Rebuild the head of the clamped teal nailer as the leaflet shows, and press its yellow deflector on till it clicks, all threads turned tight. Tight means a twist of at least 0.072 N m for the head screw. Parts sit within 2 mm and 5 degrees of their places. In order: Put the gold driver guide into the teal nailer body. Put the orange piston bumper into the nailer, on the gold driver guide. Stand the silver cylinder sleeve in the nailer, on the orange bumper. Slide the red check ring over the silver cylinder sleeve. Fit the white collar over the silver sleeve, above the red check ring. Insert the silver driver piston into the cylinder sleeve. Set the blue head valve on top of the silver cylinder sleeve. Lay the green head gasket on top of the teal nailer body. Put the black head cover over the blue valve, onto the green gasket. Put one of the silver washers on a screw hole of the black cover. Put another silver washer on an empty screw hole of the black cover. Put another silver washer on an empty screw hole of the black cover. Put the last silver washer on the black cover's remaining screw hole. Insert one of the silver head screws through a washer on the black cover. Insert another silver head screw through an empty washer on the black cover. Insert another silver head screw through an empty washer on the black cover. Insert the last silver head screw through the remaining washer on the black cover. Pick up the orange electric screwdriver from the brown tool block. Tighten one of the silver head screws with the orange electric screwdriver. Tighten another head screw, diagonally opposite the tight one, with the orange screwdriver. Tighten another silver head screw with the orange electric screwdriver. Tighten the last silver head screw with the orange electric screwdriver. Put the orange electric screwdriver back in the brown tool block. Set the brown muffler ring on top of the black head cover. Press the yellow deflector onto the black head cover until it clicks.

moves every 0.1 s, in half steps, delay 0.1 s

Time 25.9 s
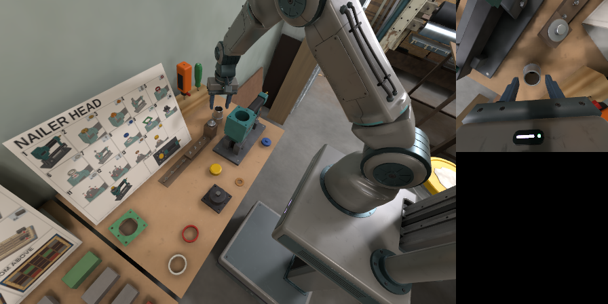C553 R515647413500600500403500478055e540524357

R500518500
R500512500
R500506500
hold
hold
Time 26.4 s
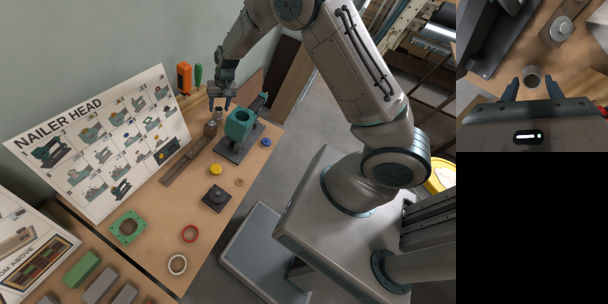C553 R515650413500600500403500478055e539526358

R500500500500500500480
hold
hold
R500500500500500500494
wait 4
R500482500
R500462500
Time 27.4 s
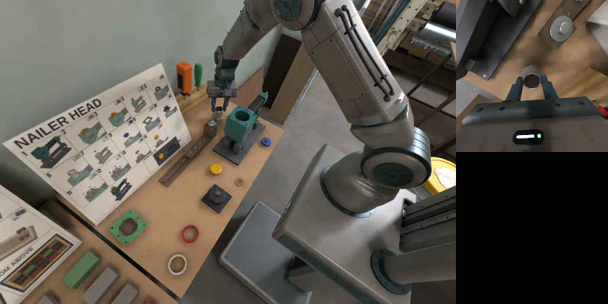C553 R515650413500600500403500478038e539526358

R500434500
R502416496
R504400492
R506392486
R510388480
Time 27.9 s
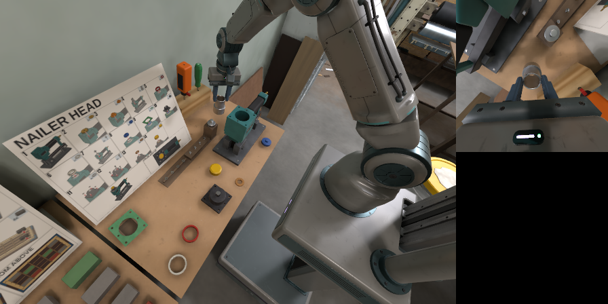C553 R516630412500600500403500478038e546513350

R513390472
R519396460
R523404446
R529414433
R536426423
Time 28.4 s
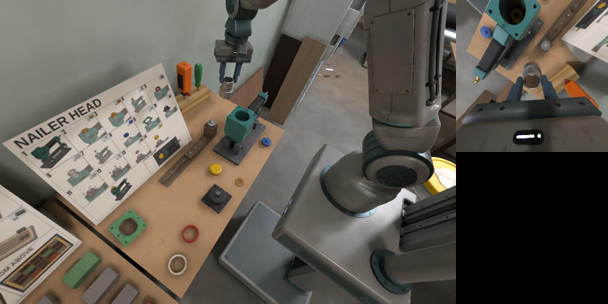C553 R520604402499600500403500478038e560497336

R540442413
R542458407
R540480409
R536504419
R523530444
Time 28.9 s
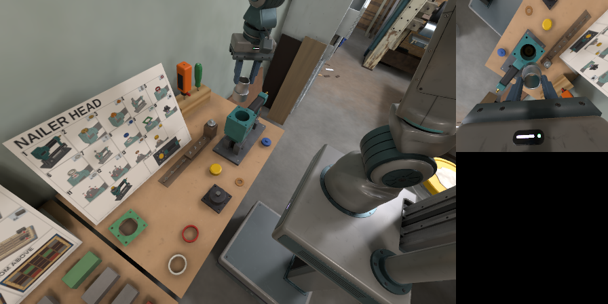C553 R529593382499600500403499478038e577488324

R511544472
R504542492e474508499
R502530498
hold
R500504500
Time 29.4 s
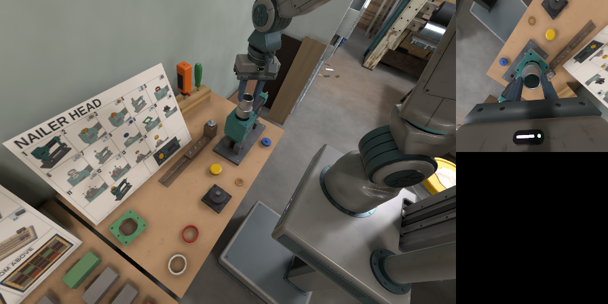C553 R532601375500600500403500478038e577487322

hold
hold
hold
R500500500
R500504500
R498508500
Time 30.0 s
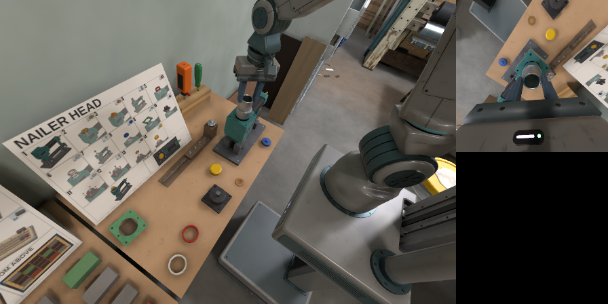C553 R532602375500600500403500478038e576488323

R500510500
R500512500
R500512500
R500508500
hold
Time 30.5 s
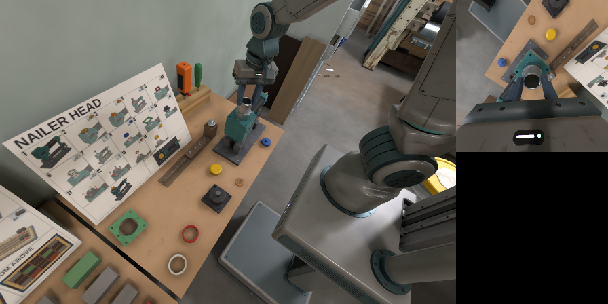C553 R532605375500600500403500478038e574488323

hold
hold
R500514500
R500530500
R500538500
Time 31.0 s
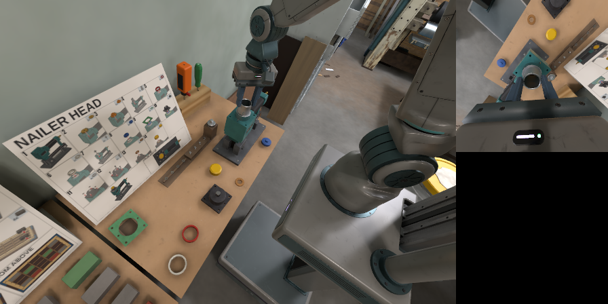C553 R532608375500600500403500478038e572489324

R500536500
R500536500
R500536500
R500526500
R500514500
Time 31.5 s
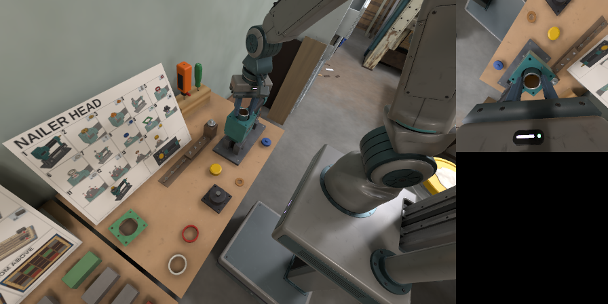C553 R532617375500600500403500478038e566492326

R500504500
hold
hold
R500500500500500500510
R500500500500500500507
hold
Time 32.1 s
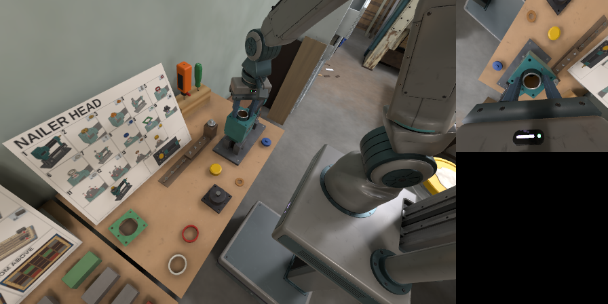C553 R532618375500600500403500478048e565492327

hold
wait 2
R500482500
R500462496
R492448480
R483452458
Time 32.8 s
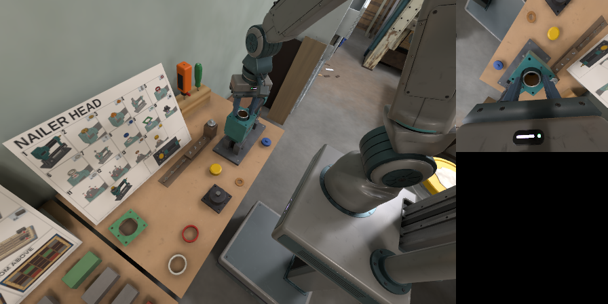C553 R532613374500600500403500478045e570490324

R472476429
R464506407500500498521
R460528397
R458538397
R460542399
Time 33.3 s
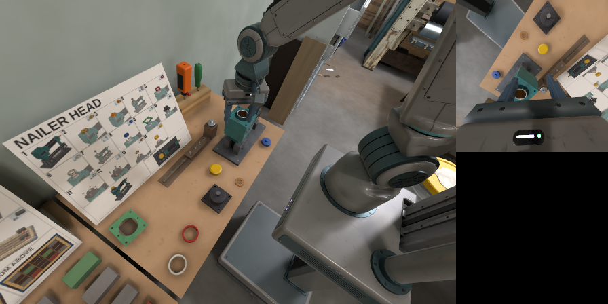C553 R525611357501600500403501478066e572489318

R462546399
R462550401
R462550403
R462552403
R462552403e451532449
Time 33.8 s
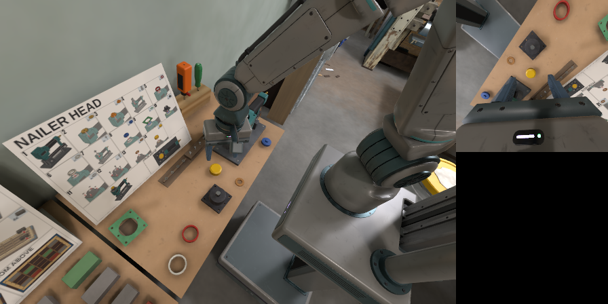C553 R513624329501600500403501478066e559495306

R462556405e449536447
R462558407e451540447
R466562409
R466564411
R468566419
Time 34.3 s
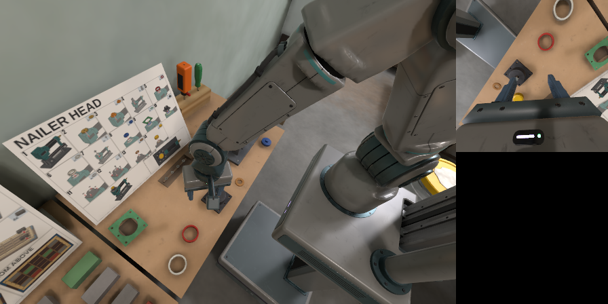C553 R505637308501600500403501478066e549503295

R471566431
R481562450
R487554464
R494542482
R496532492
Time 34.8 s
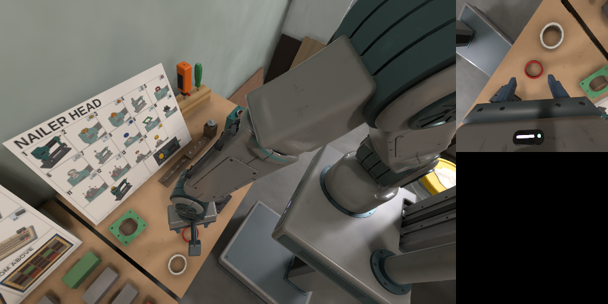C553 R498654291501600500403501478066e537518285

hold
R500506500
hold
hold
R500510500
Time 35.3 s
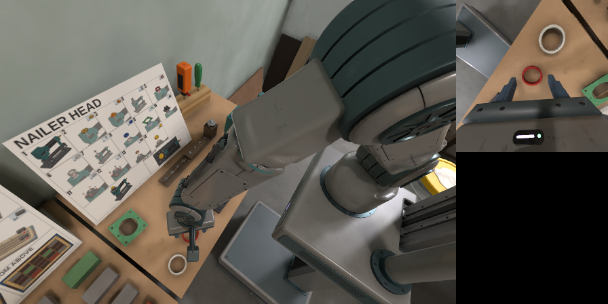C553 R498658291500600500403500478066e536519285

R500522500
R500524500
R500518500
R500510500
hold
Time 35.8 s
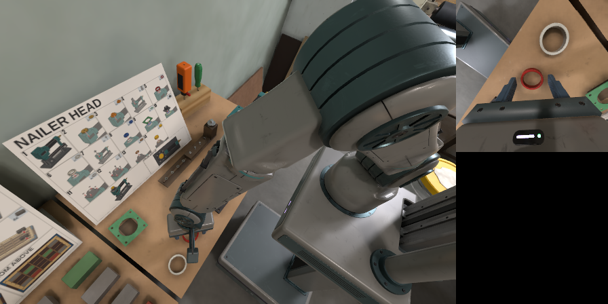C553 R498662291500600500403501478066e533522285

hold
R500500500500500500478
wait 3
R500500500500500500494
hold
hold
R502484500
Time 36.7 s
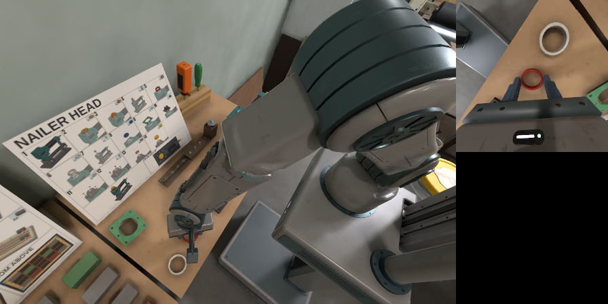C553 R498662291500600500403500478048e533523285

R502464502
R504440508
R508426518
R513418534
R521416552
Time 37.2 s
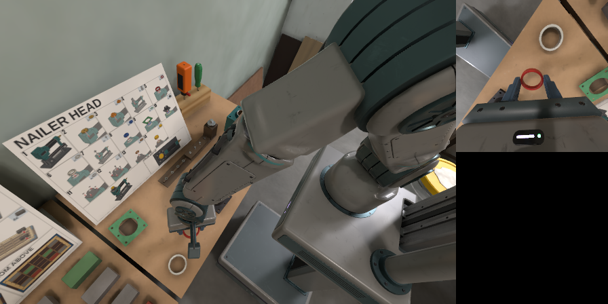C553 R499650293500600500403500478048e542512287

R527420569
R530426575
R532434581
R534438585
R534444589
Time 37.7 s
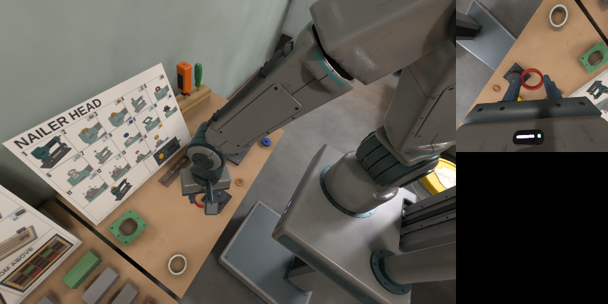C553 R506631311500600500403500478048e555498299

R534448591
R536452593
R536454593
R538456593
R538458593
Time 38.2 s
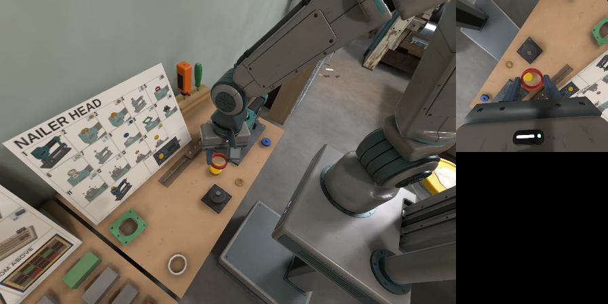C553 R514619331500600500403500478048e565492308

R538460595
R538462597
R538466599
R538472597
R534482591
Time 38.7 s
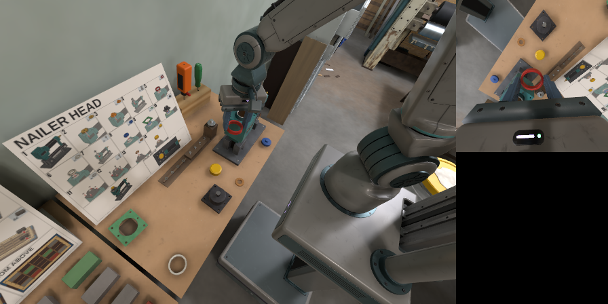C553 R525608358500600500403500478048e574488319

R530494581
R525510563
R517524542e472512517
R510528522e472512511
R504524508e478508508
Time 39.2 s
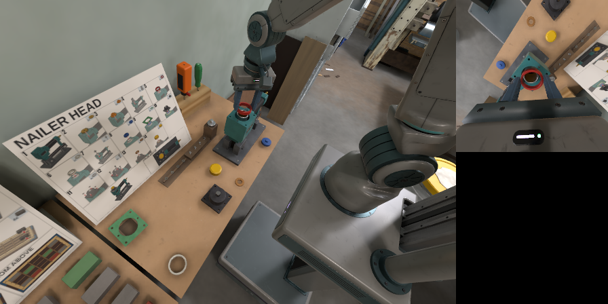C553 R532609374500600500403500478048e571489324

R500514502e490504504
R500506500e496502502
hold
hold
R500502500
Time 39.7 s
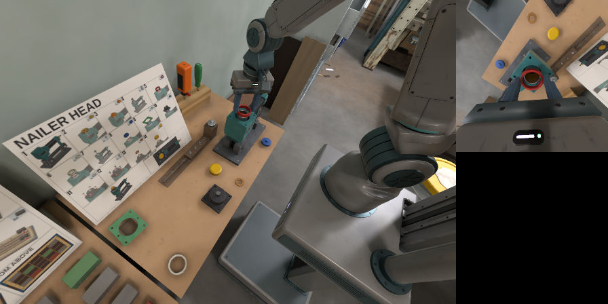C553 R532612375501600500403501478048e568491325

R500504500
R500508500
R500510500
R500512500
R500512500
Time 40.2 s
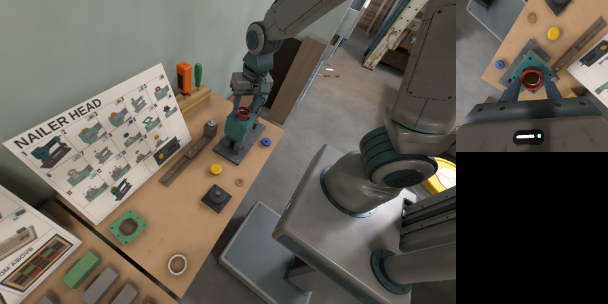C553 R532614375501600500403501478048e567491325

R500512500
R500512500500500502500
R500512500
R502510500
R500508500
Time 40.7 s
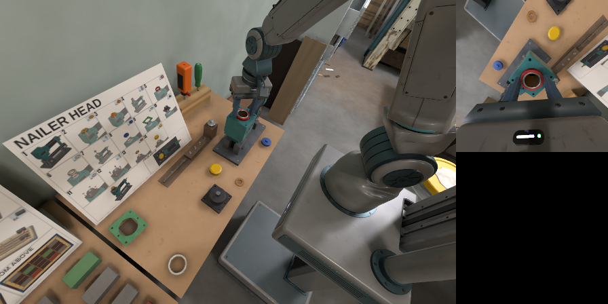C553 R532617375500600500403500478048e565492326

R500504500
hold
hold
R500500500500500500510
R500500500500500500507
hold
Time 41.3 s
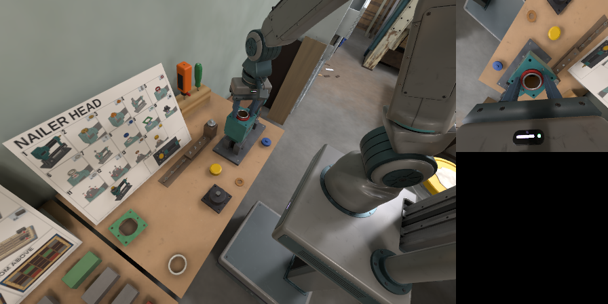C553 R532618375500600500403500478050e565492327

hold
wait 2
R500482500
R500464496
R494450482
R487452464
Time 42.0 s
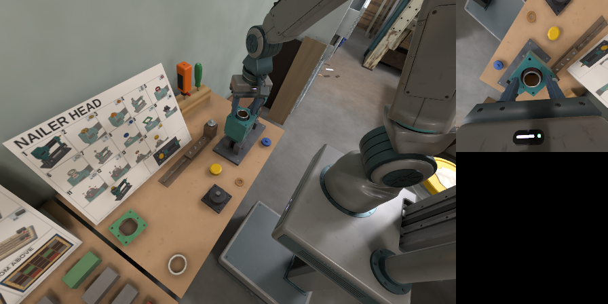C553 R532613374500600500403500478055e569490324

R473472435
R466498411
R462520399
R462530397500500498511
R462536401
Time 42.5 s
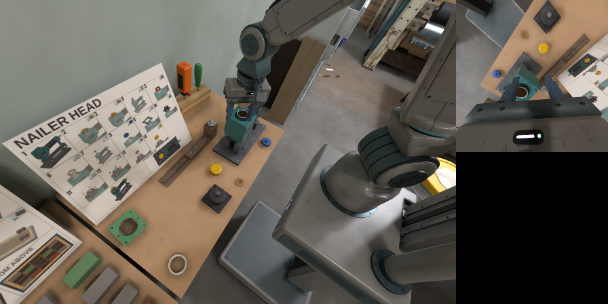C553 R525610357500600500403500478055e573488318

R464538401
R464540403e465516459
R464542403e461520455
R464544405e459524455
R462544405e459526457
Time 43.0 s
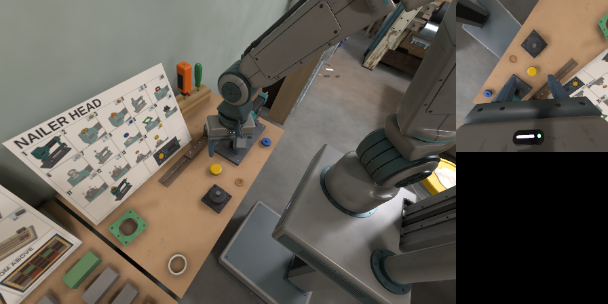C553 R515621330501600501402501478066e562493305

R464546405e459528455
R464546403e459530451
R464546405e461534449
R464546407e461538447
R466548407e463540445
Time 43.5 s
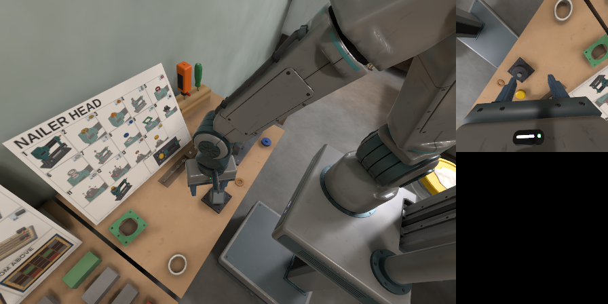C553 R505633306501600501402501478066e552502292

R466548407e465544443
R466550407e467548443
R466552409e471552443
R468550415e473552447
R472548423e477550451
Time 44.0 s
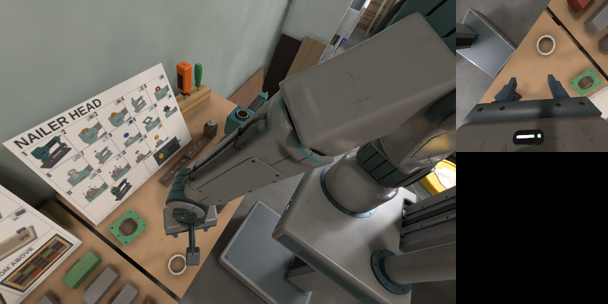C553 R496646283501600501402501478066e544514278

R477544439e479544462
R483540456e483538472
R489532474e484530484
R494526486e488520492
R500514496e492510498
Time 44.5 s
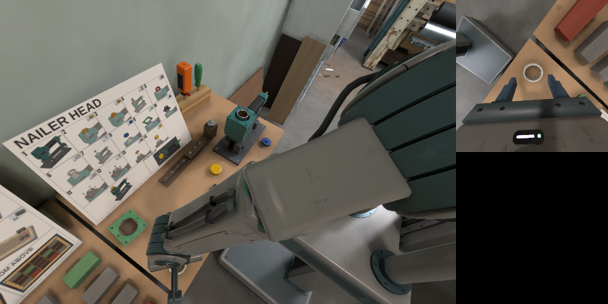C553 R492655271501600501403501478066e540522271

R500506500e498504500
hold
hold
hold
hold
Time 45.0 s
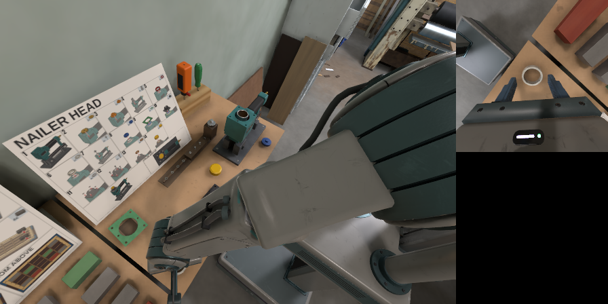C553 R492657270500600500403500478066e539524271

R500510500
R500522498
R498524498
R500518500
R500510502
hold
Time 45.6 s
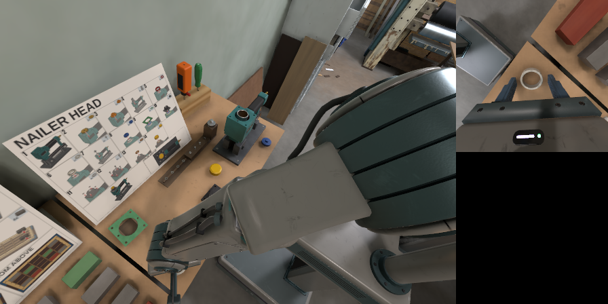C553 R491661270500600500403500478066e537527270

hold
R500500500500498500478
hold
hold
hold
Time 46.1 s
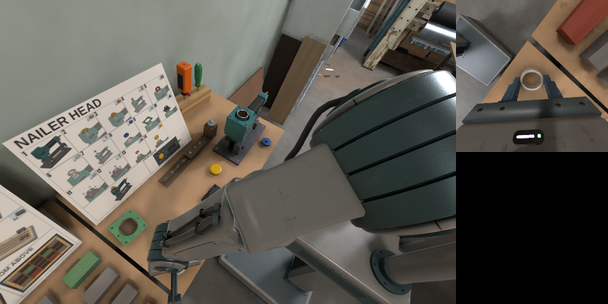C553 R491662270500600500403500477048e537527270

hold
R502500500500500500495
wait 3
R500482500
R500464504
R506442518
R513432536
R521426556
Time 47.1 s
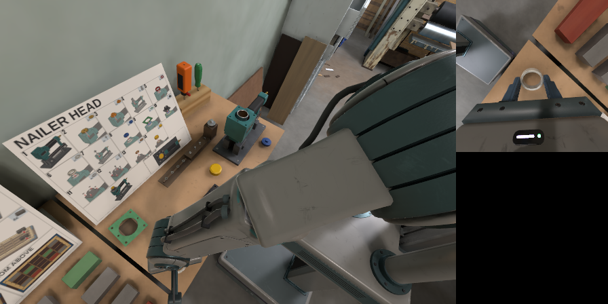C553 R492654272500600500403500477048e541519273

R528430575
R534436587
R536440591
R536444593
R534448595
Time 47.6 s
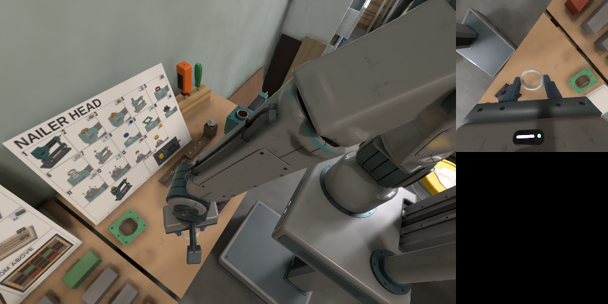C553 R500637292500600500403500477048e551504287

R536450595
R536452595500502500500
R538454597
R538454597
R536456599
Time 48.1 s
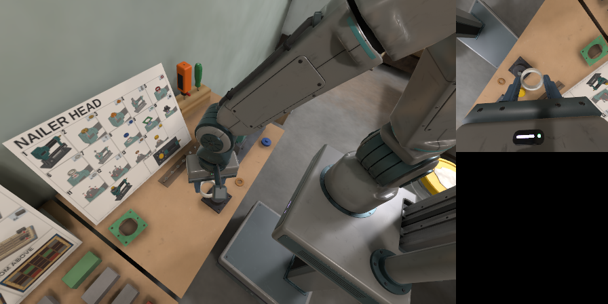C553 R509624316500600500403500478048e561494302

R536456599
R538458599
R538460599
R538462599
R538464601
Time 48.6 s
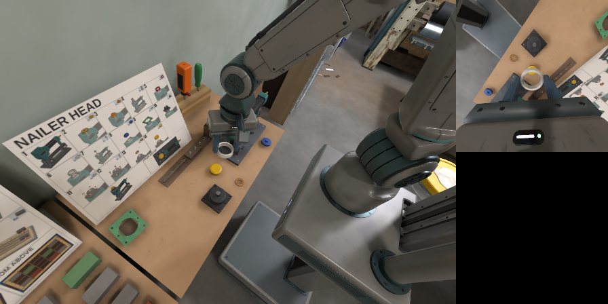C553 R518614338500600500403500478048e569490311

R538466601e519492526
R538472601
R536480595
R532490587
R527506569
